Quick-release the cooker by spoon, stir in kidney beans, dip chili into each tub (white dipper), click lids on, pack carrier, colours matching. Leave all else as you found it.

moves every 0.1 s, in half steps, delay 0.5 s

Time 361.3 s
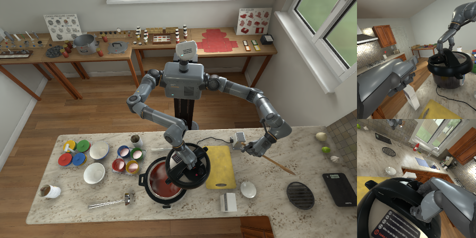C559 R512726320499600501568501427012t517532622i525564624m506558623r486565620e436700400 L593719330451587500550529581000t557401577i525454556m506456553r486458547e632720430

R441516473e496510501
R462524484e497514497
R485534495e492518501
R496538501e488516502
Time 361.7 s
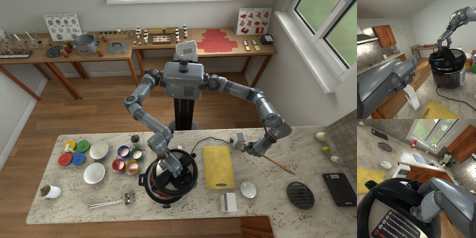C559 R493728311500600501568501427012t517532622i525564624m506558623r486565620e431701401 L593719330451587500550529581000t557401577i525454556m506456553r486458547e632720430

R502522506
hold
hold
hold
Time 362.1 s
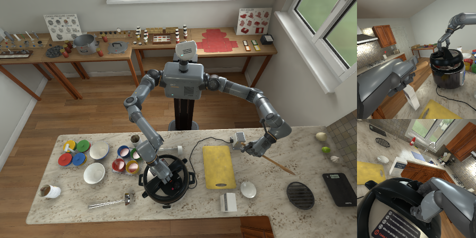C559 R481734305500600501568501427012t517532622i525564624m506558623r486565620e431704401 L592719330451587500551529581000t557401577i525454556m506456553r486458547e632720430

hold
hold
R500492504
hold
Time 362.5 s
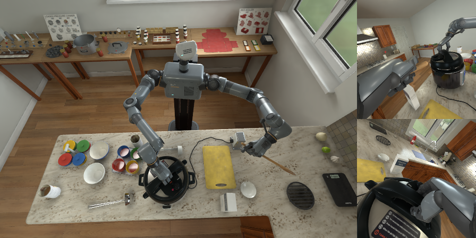C559 R482739305500600501568501427012t517532622i525564624m506558623r486565620e429707401 L593719330451587500550529581000t557401577i525454556m506456553r486458547e632720430

hold
hold
R501492504t503530487m500493497
R501496504
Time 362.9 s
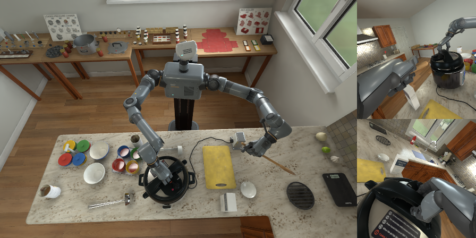C559 R482739305500600501568501427012t517532622i525564624m506558623r486565620e429707401 L593719330451587500550529581000t557401577i525454556m506456553r486458547e632720430

R501500504
R500500504
R500500504
R500500504
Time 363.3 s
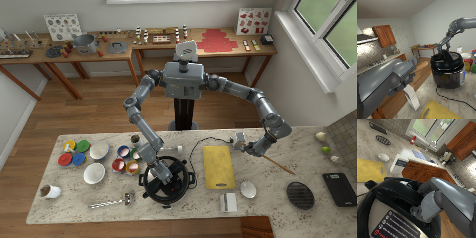C559 R481739305500600501568501427012t517532622i525564624m506558623r486565620e429707401 L593719330451587500550529581000t557401577i525454556m506456553r486458547e632720430

R502502506
R502502506
R500502504
R499500503
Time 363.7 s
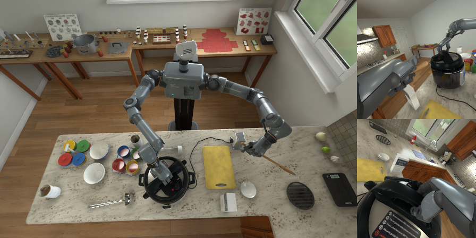C559 R482741305500600501568501427012t516533622i525564624m506558623r486566620e429708401 L593719330451587500550529581000t557401577i525454556m506456553r486458547e632720430

R500500504
R501500504
R500500504
R501500504
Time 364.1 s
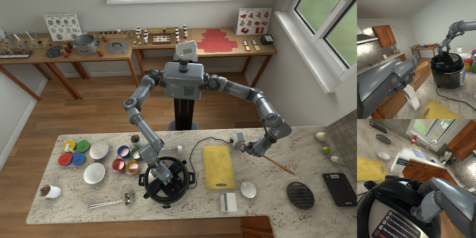C559 R482744305500600501568501427012t516533622i525564624m506558623r486566620e428709402 L593719330451587500550529581000t557401577i525454556m506456553r486458547e632720430

hold
hold
R501488502i498480493m500493498r500496499
hold
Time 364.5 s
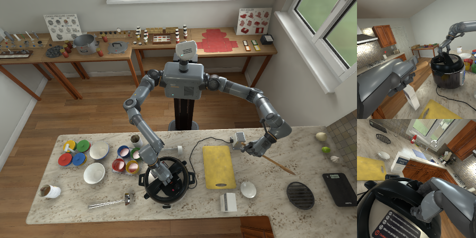C559 R482745305500600500568500427012t516533622i525564624m506558623r486566620e428710402 L592719330451587500550529581000t557401577i525454556m506456553r486458547e632720430

hold
R500490504
hold
hold
